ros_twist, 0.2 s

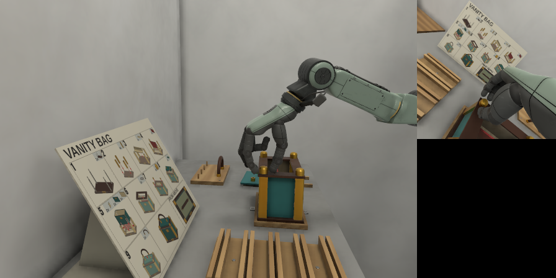R 625 199 155, 0 0 -100, 100 9 0, 27, tips 20 33 148, 31 79 150, 8 79 149, -13 48 79. Base. Camera 616 1001 373, 18 -97 -18, -98 -18 -1

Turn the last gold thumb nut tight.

twist: {linear: {x: 0.006, y: 0.000, z: 0.001}, angular: {x: -0.01, y: -0.04, z: 1.23}}
gripper: {position: 0.027}
thumb: {thumb_x: 0.000, thumb_y: 0.000, thumb_z: 0.000}
index: {index_x: 0.000, index_y: 0.000, index_z: 0.000}
middle: {middle_x: 0.000, middle_y: 0.000, middle_z: 0.000}
ring: {ring_x: 0.000, ring_y: 0.000, ring_z: 0.000}
cmd_vel: {linear: {x: 0.000, y: 0.000}, angular: {z: 0.00}}
